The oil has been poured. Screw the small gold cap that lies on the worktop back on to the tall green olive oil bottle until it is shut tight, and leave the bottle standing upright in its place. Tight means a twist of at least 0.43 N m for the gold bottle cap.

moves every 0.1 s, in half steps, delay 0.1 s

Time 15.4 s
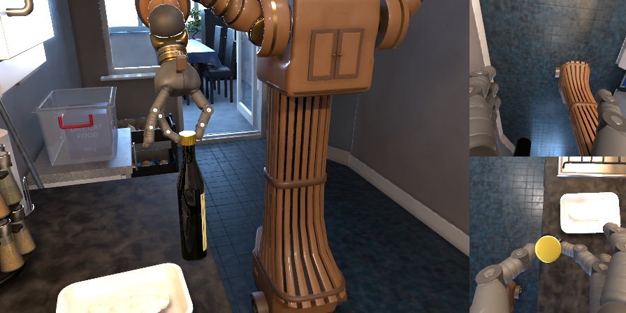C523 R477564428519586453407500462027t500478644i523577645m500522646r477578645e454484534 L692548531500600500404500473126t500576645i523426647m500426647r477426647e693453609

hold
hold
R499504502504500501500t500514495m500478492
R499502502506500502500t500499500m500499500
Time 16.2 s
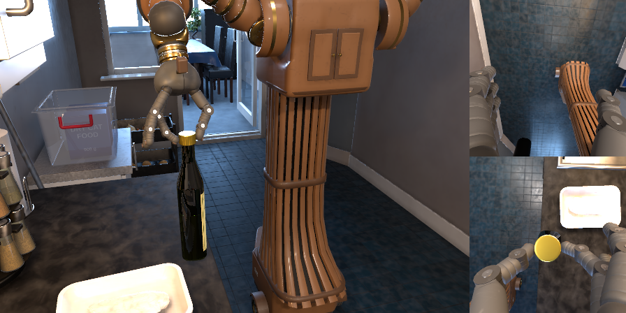C523 R477564428516590460407499462033t500474645i523577645m500525646r477578645e458481531 L692548531500600500404500473126t500576645i523426647m500426647r477426647e692453609

R502500494522492510500t500483500i500516491m500516500r500515491
R502506494522488510500t500477500i500517491m500522500r500516491
R502514494521484511500t500480500i500515490m500519500r500513491 L500500500
R503522492521484511500i500511492r500511492
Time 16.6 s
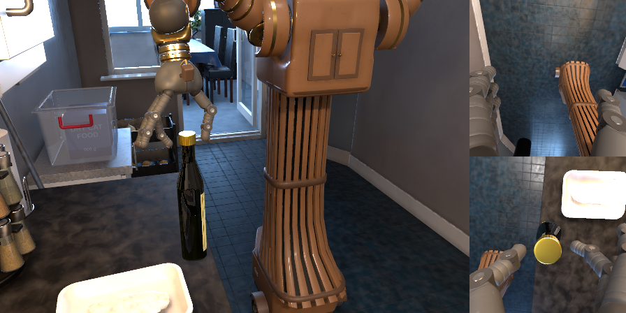C523 R477565427511597477411500455066t500458645i523593637m500542647r477594637e470477522 L692548531500600500404500474126t500576645i523426647m500426647r477426647e692452609

R503528492521484511500i500507494r500505496
R501532496520482511500i500505496
R502536501516482510500r500504497
R499536502513482511500i500503497
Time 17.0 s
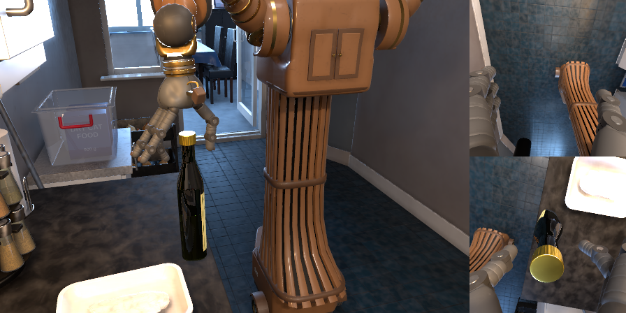C523 R477572426505600494417500444083t500449645i523600631m500549646r477600631e481481510 L692548531500600500404500473126t500576645i523426647m500426647r477426647e693453609

R497536501510482508500i500502498
R497536501505484504500r500502498
R499530504501486503500i500502498 L499498502
R499524504499488502500 L499498502
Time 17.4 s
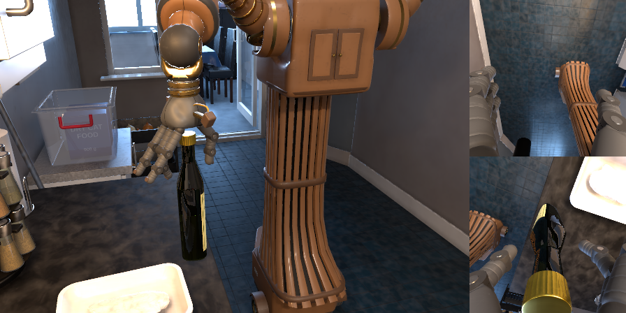C523 R477581426500600501425501433083t500449645i523601631m500550646r477601631e486487505 L692548531500600500404500473126t500576645i523426647m500426647r477426647e693453609

R499518502500492500500r500503497
R498514499500496500500 L499500497
R499510497
R500510500
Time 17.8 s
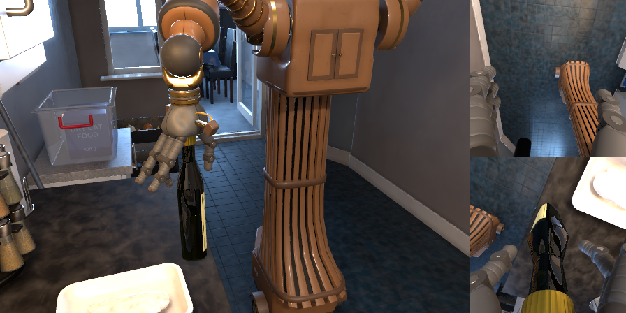C523 R477584427500600500429500430083t500449645i523601631m500550646r477601631e487489503 L692548531500600500404500474126t500576645i523426647m500426647r477426647e692452608

R499508502
R501510503
hold
hold
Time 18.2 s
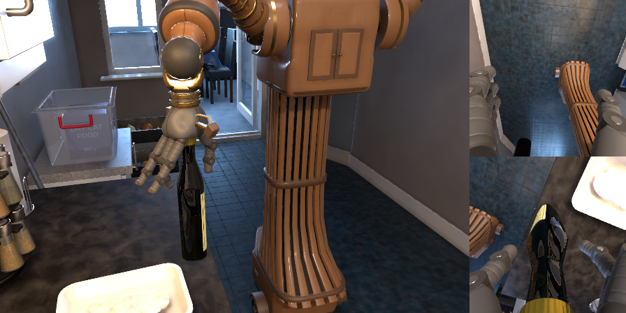C523 R477585427500600500429500430083t500449645i523601631m500550646r477601631e487490503 L692548531500600500404500474126t500576645i523426647m500426647r477426647e692452608

L499500497
hold
hold
R499510502500522500500
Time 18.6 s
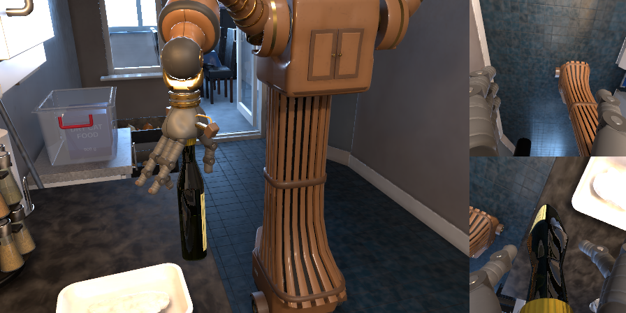C523 R477585426500600500429500430083t500449645i523601631m500550646r477601631e487490503 L692548531500600500404500473126t500576645i523426647m500426647r477426647e693453609

R499512502500550500500
R499512502502574501500
R497512501502590501500
R497512501500598500500
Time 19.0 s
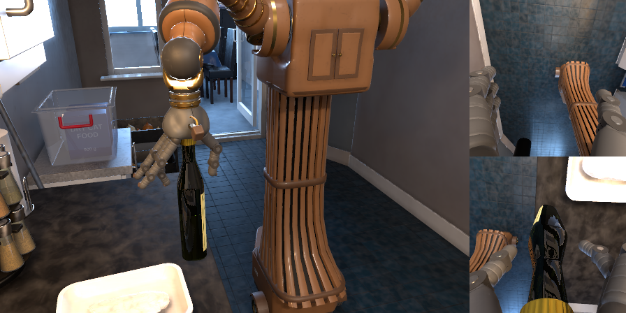C523 R477585426500600500406500465083t500449645i523601631m500550646r477601631e487490503 L692548531500600500404500473126t500576645i523426647m500426647r477426647e693453609

R497512501500600500500
R497512501502600501500
R497512501502600501500
R497512501500600500500
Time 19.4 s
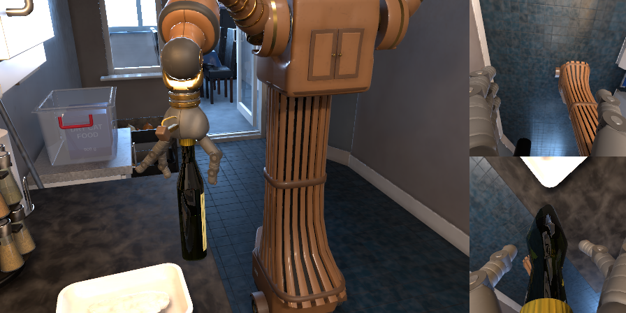C523 R477585426500600500408500538083t500449645i523601631m500550646r477601631e487490503 L692548532500600500404500473126t500576645i523426647m500426647r477426647e693453609

R497512501500600500500
R497512501502600501500
R497512501503600499500
R497512501501600498500
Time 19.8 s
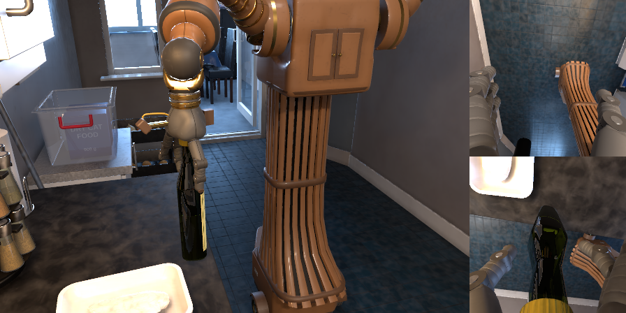C523 R477586427499600500459500591083t500449645i523601631m500550646r477601631e487490503 L692548531500600500404500473126t500576645i523426647m500426647r477426647e692453609

R497512503500600500500
R497512503502600501500
R497512503503600499500
R497512501501600498500
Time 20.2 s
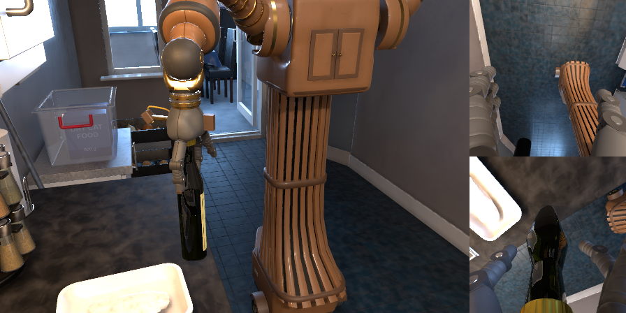C523 R477586427499600500533500595083t500449645i523601631m500550646r477601631e487490503 L692548531500600500404500473126t500576645i523426647m500426647r477426647e692453609

R497512501500600500500
R499512504500598500500
R499512504501598498500
R497512503501598498500
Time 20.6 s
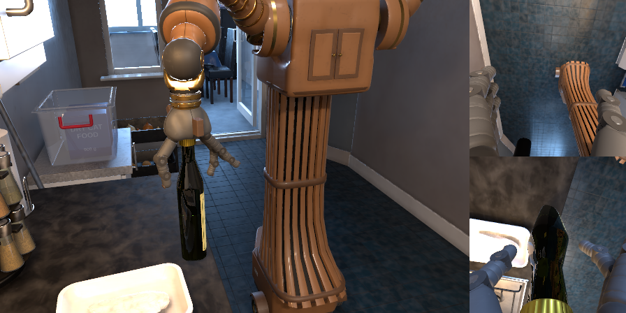C523 R477586427499600500588501547083t500449645i523601631m500550646r477601631e487490503 L692548531500600500404500473126t500576645i523426647m500426647r477426647e692453609

R497512501502594501500
R499512502502582501500
R499510502500560500500
R497506501501540498500
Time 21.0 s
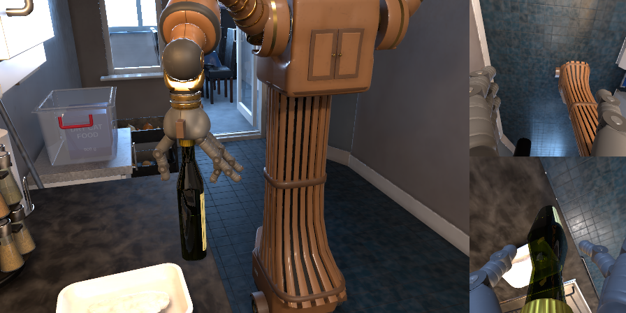C523 R477586427499600500599501485083t500449645i523601631m500550646r477601631e487490503 L692548531500600500404500473126t500576645i523426647m500426647r477426647e692453609

R497500503501524498500
R499496502500512500500
R499496502
R499498502500502500500
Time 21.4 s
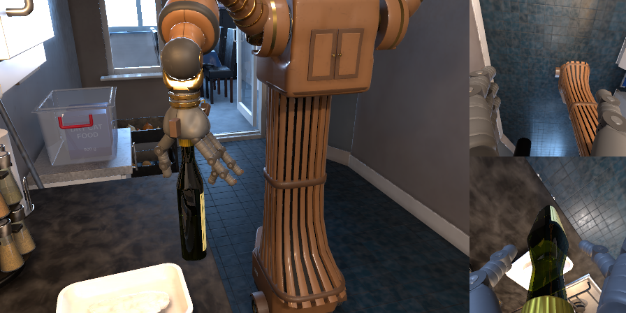C523 R477585427500600500595500470083t500449645i523601631m500550646r477601631e487490503 L692548531500600500404500473126t500576645i523426647m500426647r477426647e692453609

hold
hold
hold
hold
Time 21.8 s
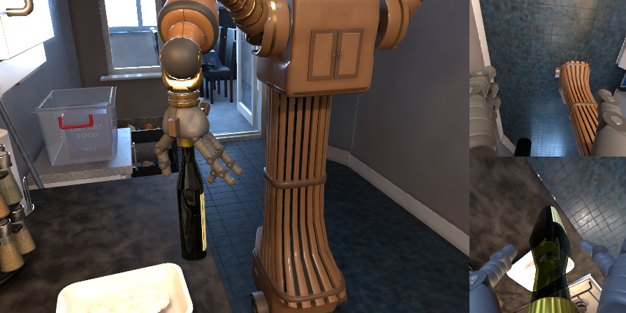C523 R477585427500600501595500469083t500449645i523601631m500550646r477601631e486489504 L692548531500600500404500474126t500576645i523426647m500426647r477426647e692453608

hold
R506498496
hold
hold
